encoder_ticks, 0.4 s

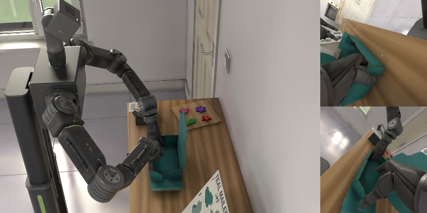R joints 55 57 -86 120 67 -40 -21, 393 -114 108, 10 -2 -99, 17 99 0, 60, tips 13 -10 103, 12 89 104, 5 36 62, -8 34 56, -18 33 50. L joints 42 45 -80 106 56 -48 -41, 410 107 20, 27 17 -95, 9 97 20, 4, tips 13 -36 104, 18 -53 105, 3 -52 103, -10 -49 102, -23 -50 92. Torso joints 890. Base. Camera 363 -1424 1397, 4 80 -60, 100 -6 -2
2675,2701,1066,3412,2809,1590,1814,60,13,-10,103,12,89,104,5,36,62,-8,34,56,-18,33,50,2528,2560,1141,3254,2680,1501,1577,4,13,-36,104,18,-53,105,3,-52,103,-10,-49,102,-23,-50,92,890,0,0,2048

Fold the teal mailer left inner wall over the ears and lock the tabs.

2664,2698,1064,3397,2798,1602,1818,50,12,-4,105,12,80,105,5,36,63,-8,34,56,-18,33,50,2527,2560,1141,3254,2677,1501,1579,0,16,-66,85,17,-32,96,4,-47,102,-10,-42,99,-23,-50,92,890,0,0,2048
